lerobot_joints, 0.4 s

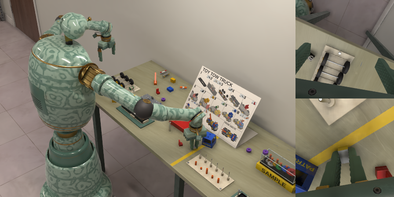R joints 57 79 -67 64 115 -82 -62, 402 -653 17, 0 -1 -100, -93 37 -1, 15. L joints 98 52 -90 109 123 -108 13, 479 244 151, 0 0 -100, 98 19 0, 110. Torso joints 276. Base. Camera -744 -1650 1410, 52 62 -58, 77 -64 0
{"right_j1.pos": 56.9, "right_j2.pos": 79.5, "right_j3.pos": -66.8, "right_j4.pos": 64.2, "right_j5.pos": 114.9, "right_j6.pos": -81.7, "right_j7.pos": -61.8, "right_grip.pos": 14, "left_j1.pos": 97.8, "left_j2.pos": 51.8, "left_j3.pos": -89.7, "left_j4.pos": 108.9, "left_j5.pos": 122.9, "left_j6.pos": -108.4, "left_j7.pos": 12.8, "left_grip.pos": 100, "t1.pos": 275.8, "forward.pos": 0.0, "left.pos": 0.0, "turn_left.pos": 0.0}

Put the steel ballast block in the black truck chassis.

{"right_j1.pos": 58.2, "right_j2.pos": 81.9, "right_j3.pos": -65.9, "right_j4.pos": 67.9, "right_j5.pos": 115.7, "right_j6.pos": -84.7, "right_j7.pos": -60.1, "right_grip.pos": 0, "left_j1.pos": 97.8, "left_j2.pos": 51.9, "left_j3.pos": -89.7, "left_j4.pos": 109.0, "left_j5.pos": 122.9, "left_j6.pos": -108.3, "left_j7.pos": 12.8, "left_grip.pos": 100, "t1.pos": 275.7, "forward.pos": 0.0, "left.pos": 0.0, "turn_left.pos": 0.0}
